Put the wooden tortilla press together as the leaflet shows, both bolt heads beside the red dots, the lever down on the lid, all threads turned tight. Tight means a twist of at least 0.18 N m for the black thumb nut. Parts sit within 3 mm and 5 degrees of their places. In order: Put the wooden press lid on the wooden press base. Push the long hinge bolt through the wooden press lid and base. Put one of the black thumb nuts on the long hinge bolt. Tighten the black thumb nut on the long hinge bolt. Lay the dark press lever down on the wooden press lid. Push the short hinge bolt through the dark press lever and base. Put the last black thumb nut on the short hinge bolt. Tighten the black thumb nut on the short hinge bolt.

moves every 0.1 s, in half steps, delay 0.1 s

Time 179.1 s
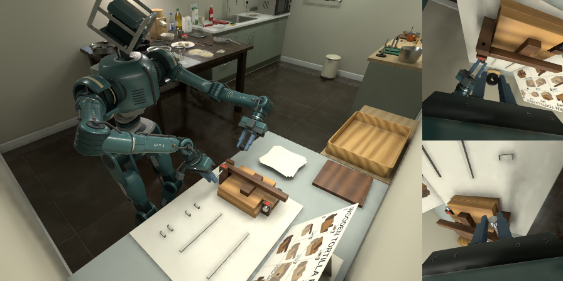C536 R504683432552585504427542553021e417603395 L535662456454562437581500441026e510638546

R505500507
R505500507
hold
hold
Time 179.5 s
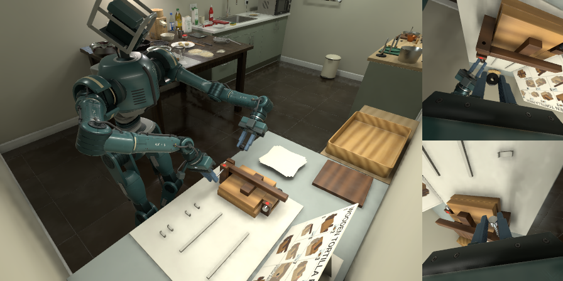C536 R505683433552585504427542553021e418603396 L535662456454562437581500441026e510638546

hold
R494498505500506500500
R487498506500514500500
R488498503
R494500501500504500500
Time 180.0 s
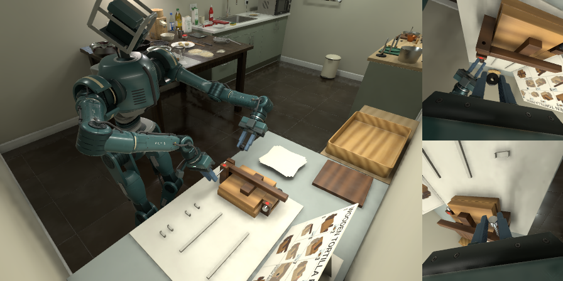C536 R504683433552585501430542557021e418604396 L535662456454562437581500441026e510638546

R500500502500500500500
R504500504
R505500506
hold
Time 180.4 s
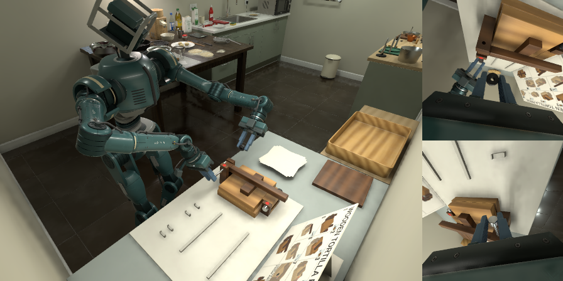C536 R504683434552585500430542558021e418604396 L535662456454562437581500441026e510638546

R505498506
hold
R505498506
hold
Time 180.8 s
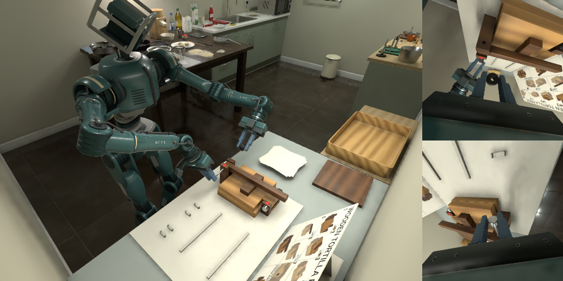C536 R504683434552585500430542558021e418604396 L535662456454562437581500441026e510638546

hold
R500500502
R498500500502502500500
R498500498
hold
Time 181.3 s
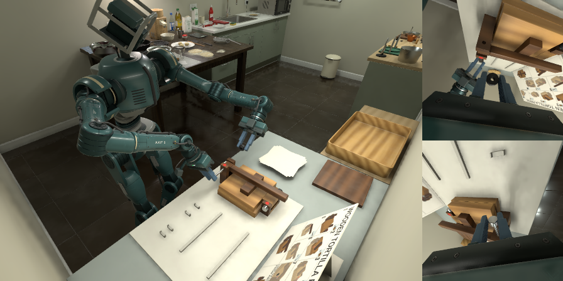C536 R504683434552585500431542559021e418604396 L535662456454562437581500441026e510638546

R500500500
R502500504
R505500506
R505500506
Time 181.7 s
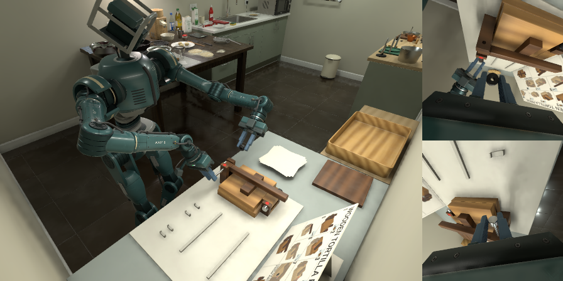C536 R504683434552585500431542559021e418604396 L535662456454562437581500441026e510638546

R507498505
R507498505
R505498506
hold
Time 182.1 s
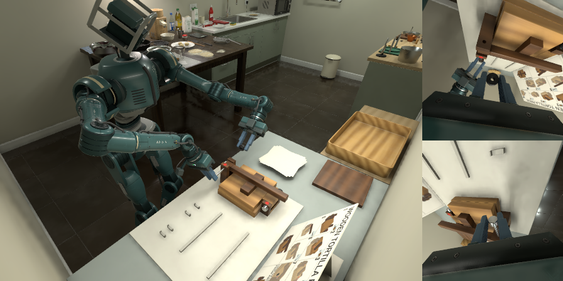C536 R505683435552586500431542559021e419604396 L535662456454562437581500441026e510638546

hold
R496500502
R492500501500502498500
hold
hold
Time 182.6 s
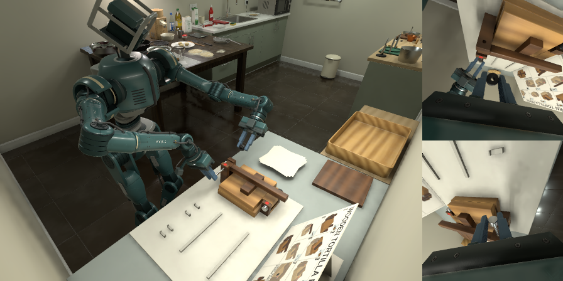C536 R504683435553585499432542560021e418605396 L535662456454562437581500441026e511638546

R500500502
R503500506
R503500506
R502500504
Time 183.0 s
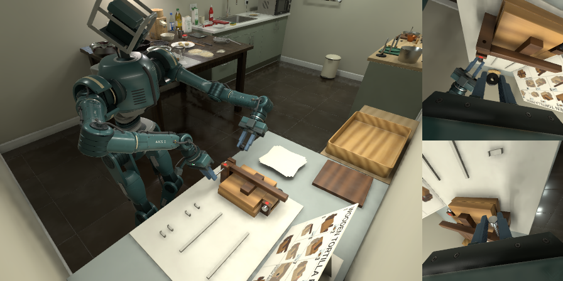C536 R504683435553585499432542560021e419605396 L535662456454562437581500441026e511638546

R505500506
hold
R505500506
hold
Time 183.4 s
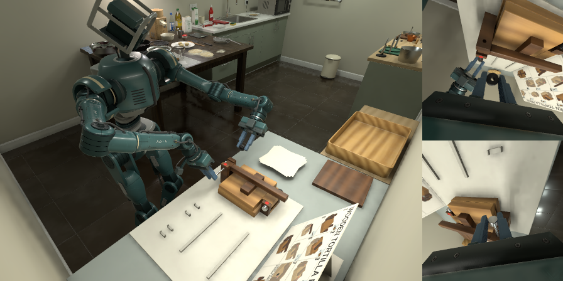C536 R504683436552585499432542560021e420605396 L535662456454562437581500441026e510638546

hold
hold
R498500500500502500500
R496500498
hold
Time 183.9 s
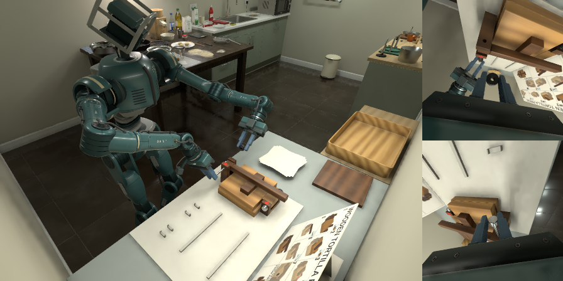C536 R504683436552585499433542560021e420605396 L535662456454562437581500441026e511638546

hold
R500500500
R502500504
R505500506
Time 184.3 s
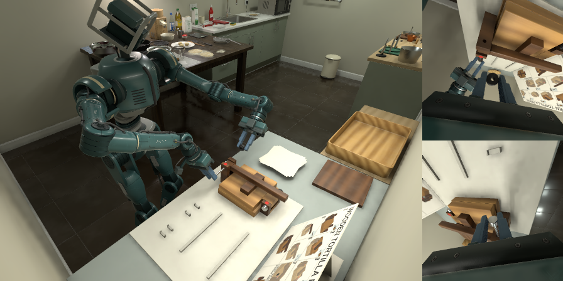C536 R504683436552585499433542561021e419605396 L535662456454562437581500441026e510638546

R504498504
R505498506
R507498505
hold
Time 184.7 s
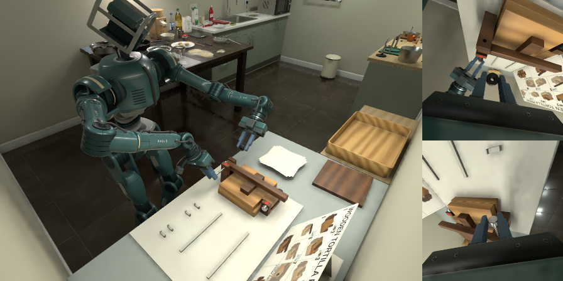C536 R504683436552585499433542561021e420605397 L535662456454562437581500441026e510638546

hold
hold
R498498502500502500500
R496496500
R496496498
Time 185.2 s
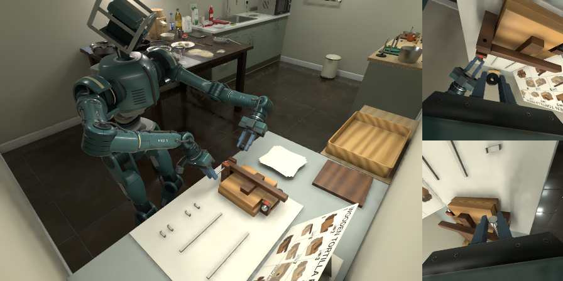C536 R504683437552585498433542561021e420605397 L535662456454562437581500441026e511638546

R498498498
R502500502
R504500504
R504500504
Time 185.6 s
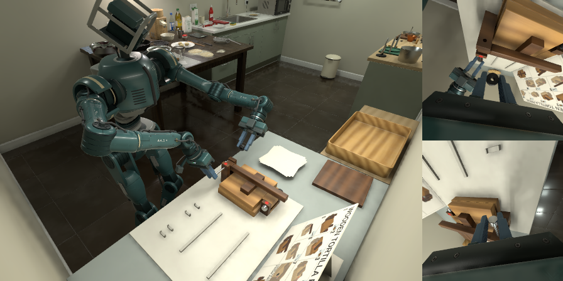C536 R504683437552585498433542561021e420605397 L535662456454562437581500441026e510638546

R504498504
R505498506
R507500505
R505500506
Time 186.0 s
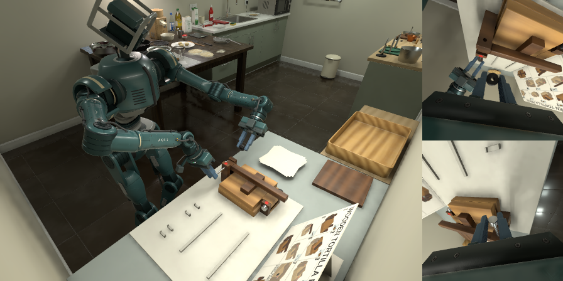C536 R505683437552586498433542561021e421605397 L535662456454562437581500441026e510638546

hold
hold
R498500502502502500500
R494500503
R494500501
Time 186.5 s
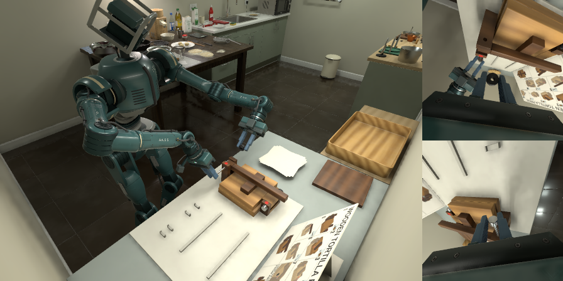C536 R505683437552586498433542562021e421605397 L535662456454562437581500441026e510638546

hold
R500500502500500500500
R503500506
R505500506
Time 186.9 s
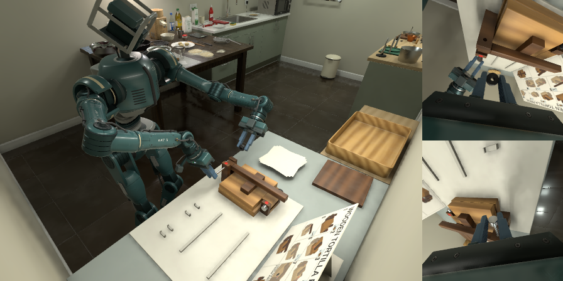C536 R504683437552585498434542563021e421605397 L535662456454562437581500441026e510638546

hold
R505500506e509494505
R507500507
hold
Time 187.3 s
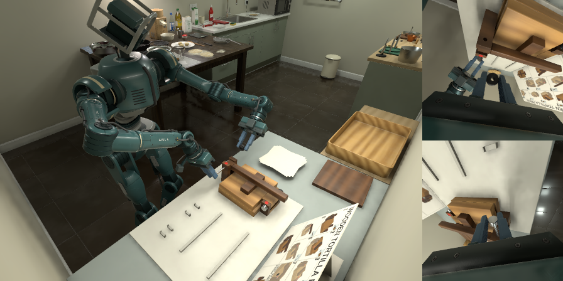C536 R505683438552586497434542563021e422605397 L535662456454562437581500441026e510638546

hold
hold
R498498500
R496500498500502498500
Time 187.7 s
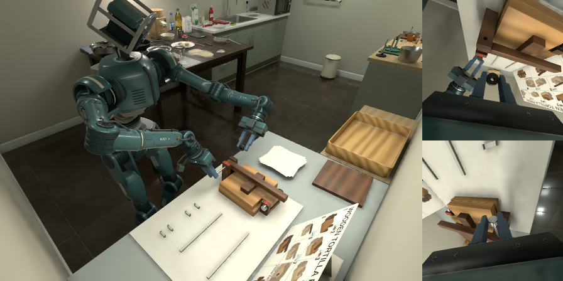C536 R505683438552586497434542562021e423605398 L535662456454562437581500441026e510638546

R496500496
R498500498500502500500
R502498502
R506498503
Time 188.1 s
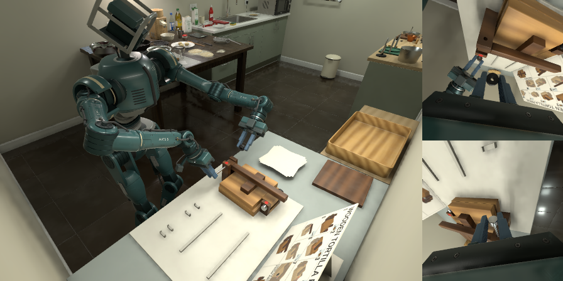C536 R505683438552585497435542563021e422605397 L535662456454562437581500441026e510638546

R506500503
hold
R504500504
R507500505
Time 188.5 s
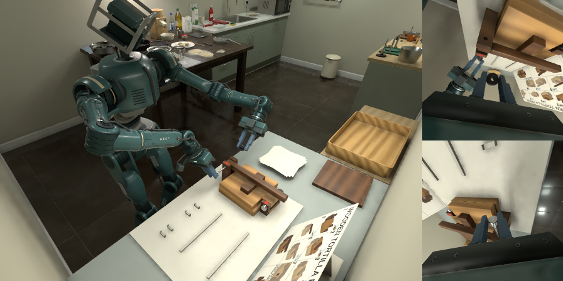C536 R505683438552585497435542563021e423605398 L535662456454562437581500441026e510638546

hold
hold
hold
R498500502
R494500501500502500500
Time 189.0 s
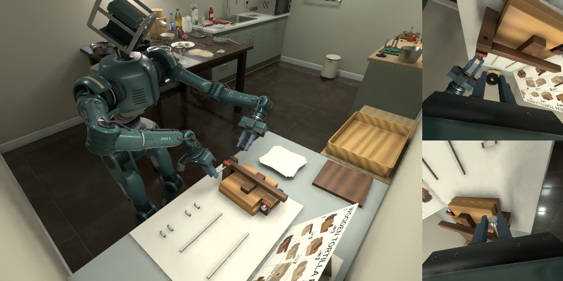C536 R506683439552585496435542563021e423605398 L535662456454562437581500441026e510638546

R494500501
hold
R500500502
R502500504
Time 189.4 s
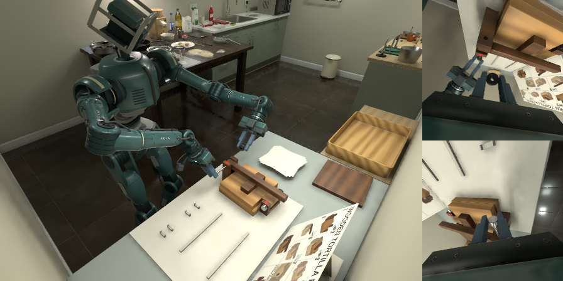C536 R505683439552585496436542564021e423605398 L535662456454562437581500441026e511638546

R505500506
hold
R505498506
hold
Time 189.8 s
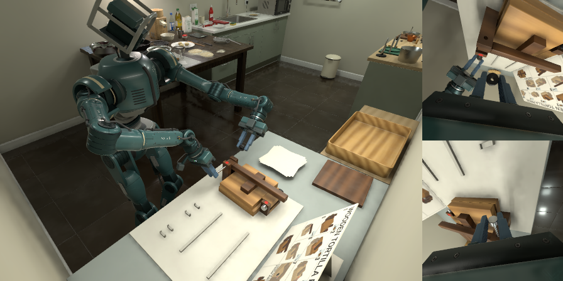C536 R505684439552586496436542564021e424605398 L535662456454562437581500441026e510638546

R505500506
hold
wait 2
R498496502
R494494501502502498500
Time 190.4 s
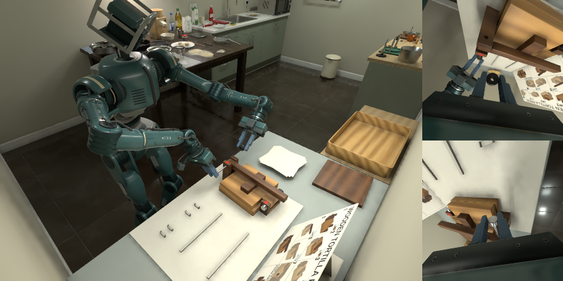C536 R506684440552586496436542564021e424605398 L535662456454562437581500441026e510638546

hold
hold
R500500502500500500500
R502500504
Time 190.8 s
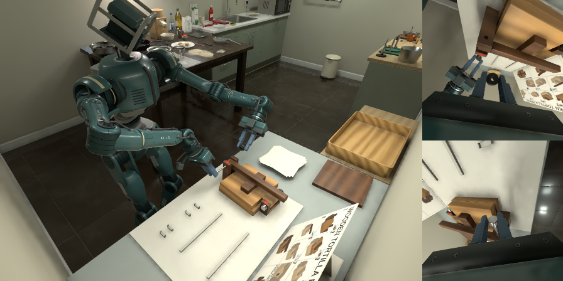C536 R505683440552585496437542565021e423605398 L535662456454562437581500441026e511638546

R504500504
R504500504
R507498505
hold
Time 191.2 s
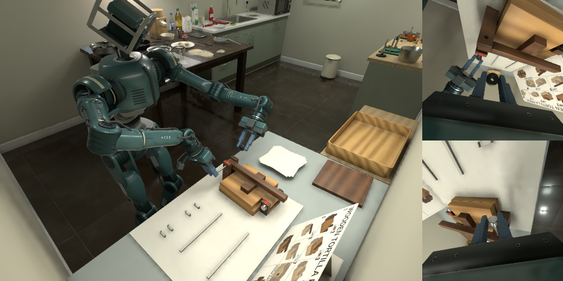C536 R505683440552585496437542565021e424605398 L535662456454562437581500441026e510638546

hold
R502500502
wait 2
R500502500500502500500
R496504498
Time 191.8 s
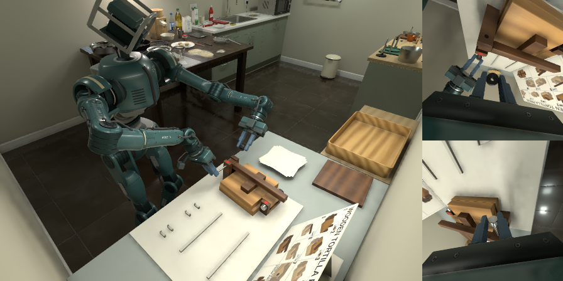C536 R506683441552585496437542565021e424605399 L535662456454562437581500441026e510638546

R496504496500502500500
hold
R502500500
R504500504
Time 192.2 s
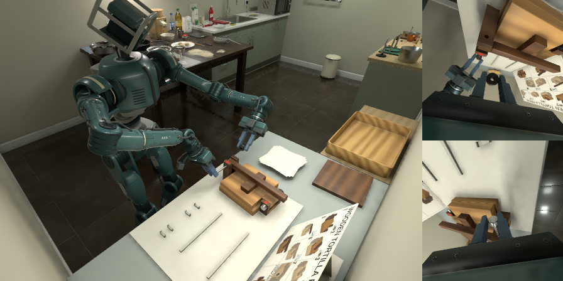C536 R505684440552585495438542566021e424606399 L535662456454562437581500441026e510638546

R505500506
R504500504
R506500503500500500500
R507500505
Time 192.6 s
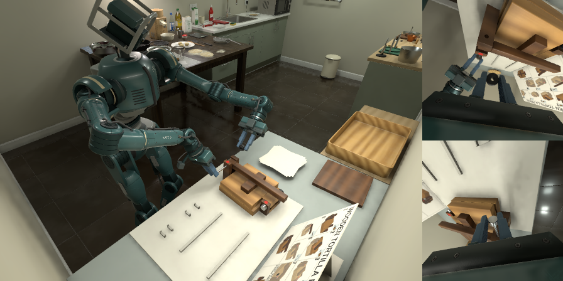C536 R506684441552585495438542566021e425606399 L535662456454562437581500441026e510638546

hold
hold
R502498504
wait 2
R500496502
R496494500500502500500
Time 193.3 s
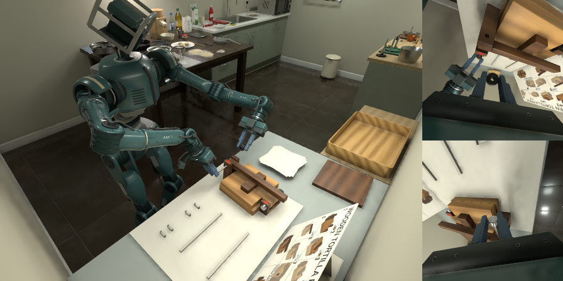C536 R506684441552586494438542566021e426606399 L535662456454562437581500441026e510638546

hold
hold
R502498500
R504498504
hold
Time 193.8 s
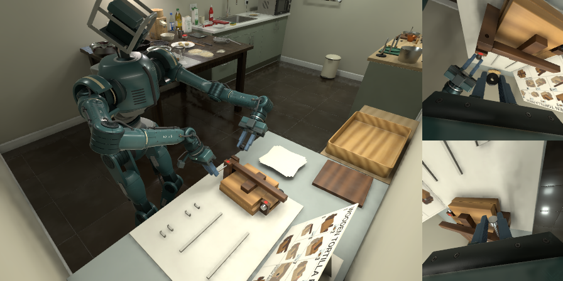C536 R506683441551586494438542566021e425606399 L535662456454562437581500441026e510638546

R504500504
R507500505
hold
hold
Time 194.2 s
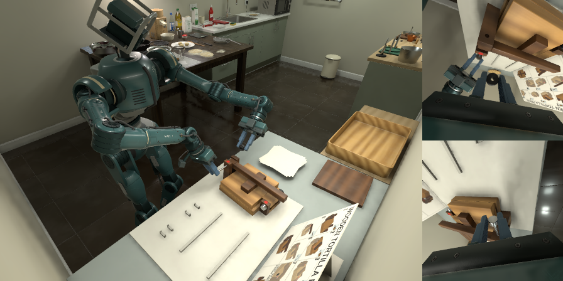C536 R507683442551586494438542566021e426606400 L535662456454562437581500441026e510638546

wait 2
R500500500
R502500502
R503500506
R505500506
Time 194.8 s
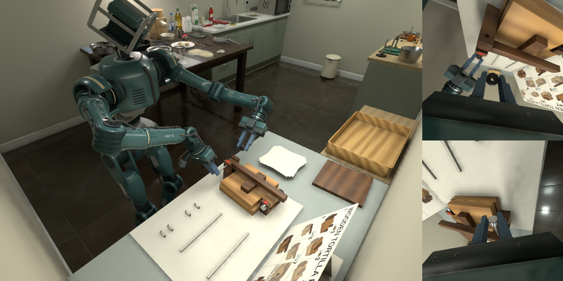C536 R507683442551586494438542566021e427606400 L535662456454562437581500441026e510638546

R505500506
R505500506
R504500504
R504500504
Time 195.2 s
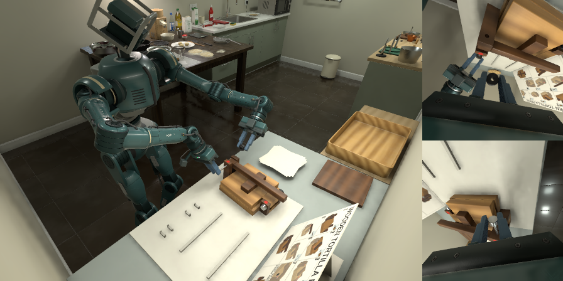C536 R508683443551586494438542567021e428606401 L535662456454562437581500441026e510638546

R504500504
R502500504
R504500504
R504500504
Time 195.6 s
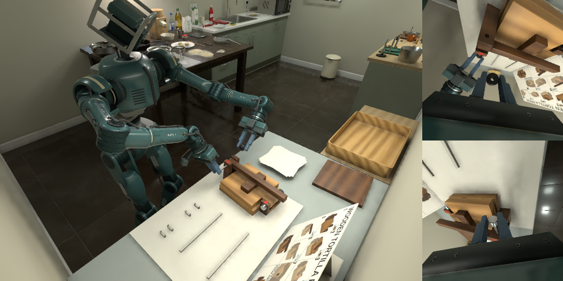C536 R509683444551586494438542567021e429606401 L535662456454562437581500441026e510638546

hold
hold
hold
R500498502 L501514512502504498500
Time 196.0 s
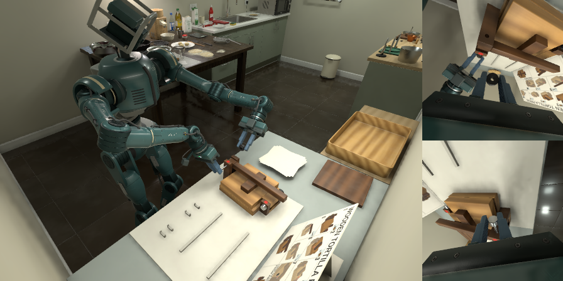C536 R510683444551586494438542566021e430606402 L535662456454562437581500441026e510638546

R502498504 L503534526506512495500
R507500505 L507558543509518493500
R507502507 L510570553511524491500
R507500507e511496509 L510564549511520491500
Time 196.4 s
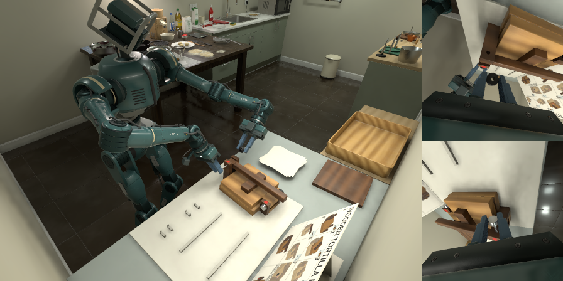C536 R511683445551586494438542566021e430606402 L536671463451567444575500433026e511638547

R509498507 L506544536507516493500
R509498507 L502522520
R507496507 L501506506
R505500506
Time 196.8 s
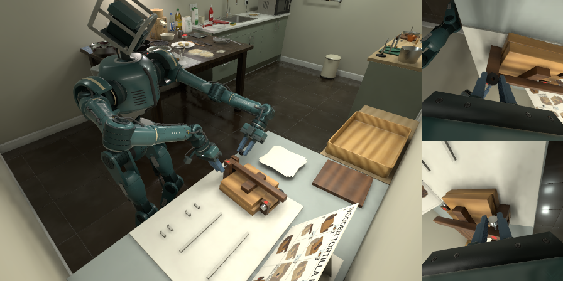C536 R512683447551586494438542566021e432606404 L537679470448571452568500426026e511639547

R504500504
R504500504
R504500504
R504500504
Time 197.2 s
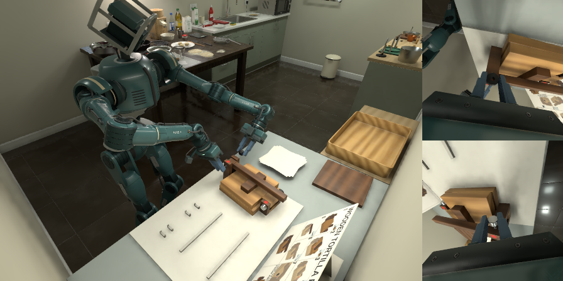C536 R513683448551586494438542566021e433606404 L537679470448571452568500427026e511640547

R504500504
R504500504
R504500504
hold
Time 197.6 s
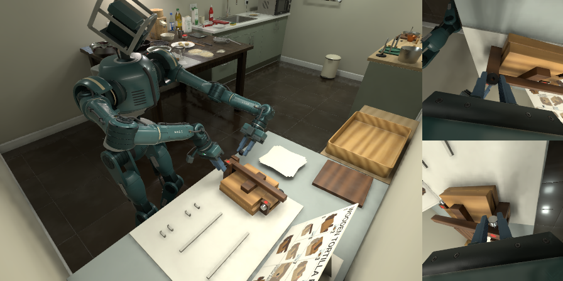C536 R514683449551586494438542566021e434606405 L537679470448571452568500427026e511640547

R500498502
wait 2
R504500504500500498490
R507500507
R509500509
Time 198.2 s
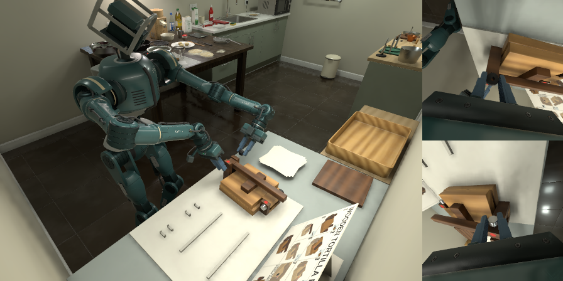C536 R515683449552585494438542566021e435606406 L537679470448571452568500427026e511640547

R507500507
R507500507
R507500505
R504500504
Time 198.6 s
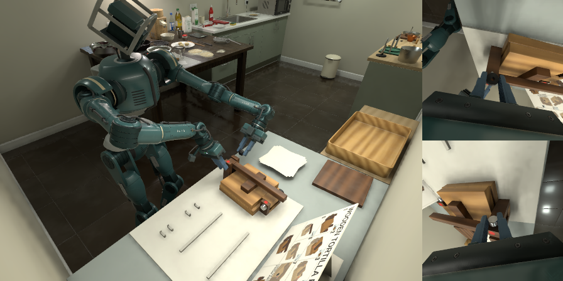C536 R517683451552585494439543566021e437607407 L537679470448571452568500427026e511640547

hold
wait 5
R502498504
hold
R505500506
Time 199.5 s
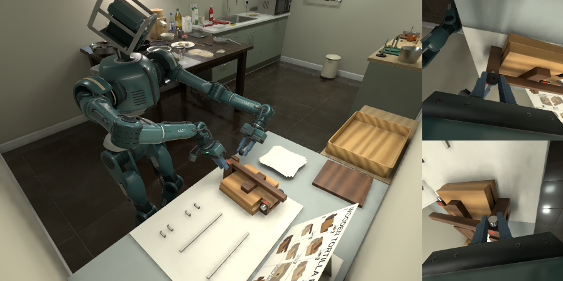C536 R517683451552585493439543567021e437607407 L537679470448571452568500427026e511640547

hold
R502500504
hold
hold
hold
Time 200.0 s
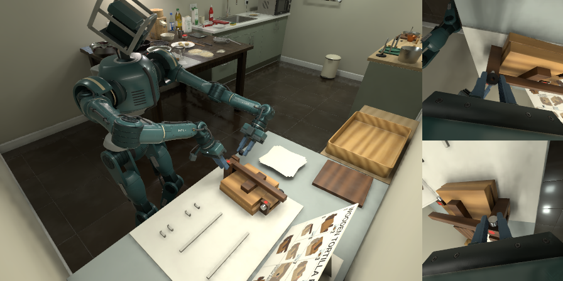C536 R517683451552585493439543567021e438607408 L537679470448571452568500427026e511640547

hold
L502510500502500500500
L502520500
L500526498
L500524498500502500500
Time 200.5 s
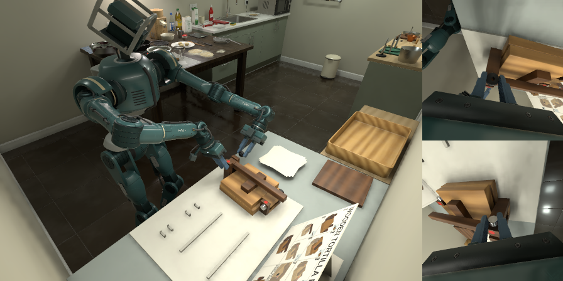C536 R517683451552585493439543567021e438607408 L537681470448572453568501427026e510640546

L500516498
L498506498
L496502498
L496502496
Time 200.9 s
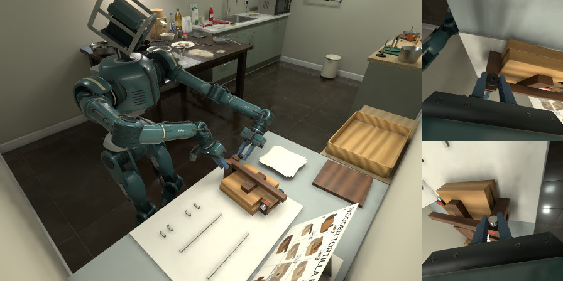C536 R517683451552585493439543567021e438607408 L536684469448572453567501426026e510640545

L498502496
L496502496
L496500496
L496500496
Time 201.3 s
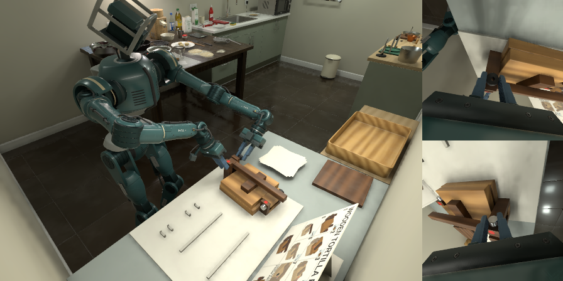C536 R517683452552585493439543567021e438607408 L536685468448572454567501426026e509640545

R502498502502498500500 L493500495
L495500494
hold
hold
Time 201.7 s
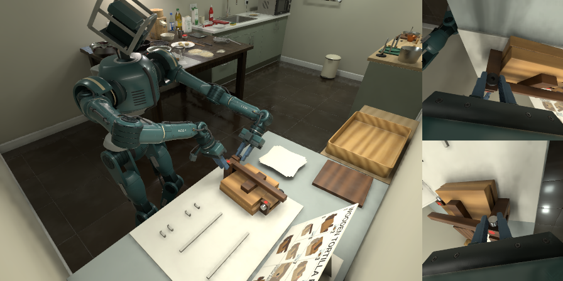C536 R517683451552585494438542567021e437607408 L535684467448572454567501426026e509641545

L500500500
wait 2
L498500496
L493500495
L493500495
hold
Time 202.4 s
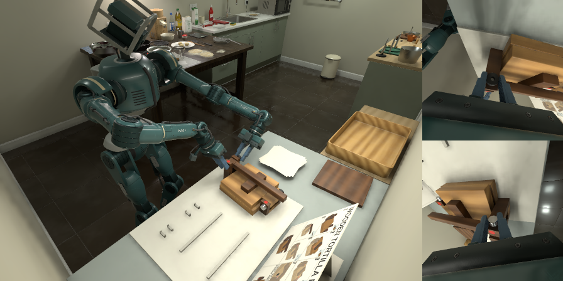C536 R517683451552585494438542567021e437607408 L534684467448572453568501426026e509641545

L498500498
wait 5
L500500500
hold
L500500500500500500510
hold
hold
hold
